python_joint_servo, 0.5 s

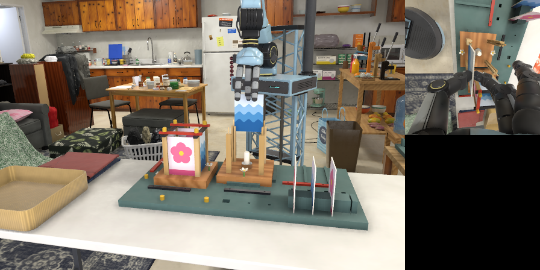R joints -7 18 24 120 -13 37 11, 560 259 328, 11 5 -99, 88 47 12, 0, tips 0 -11 175, 30 95 176, 0 8 177, -30 94 176. Torso joints 607. Base. Camera 1642 988 542, -71 -64 -27, -66 75 -3
arm.servo_j([-0.119, 0.317, 0.416, 2.102, -0.230, 0.640, 0.199])
arm.gripper.move(0.000)
arm.move_thumb(0.000, -0.011, 0.175)
arm.move_index(0.030, 0.095, 0.176)
arm.move_middle(0.000, 0.008, 0.177)
arm.move_ring(-0.030, 0.094, 0.176)
torso.move(0.607)
base.move(0.000, 0.000, 0.000)

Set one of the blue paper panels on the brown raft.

arm.servo_j([-0.180, 0.417, 0.353, 2.141, -0.313, 0.504, 0.274])
arm.move_thumb(0.000, 0.012, 0.162)
arm.move_index(0.030, 0.095, 0.177)
arm.move_middle(0.000, -0.027, 0.154)
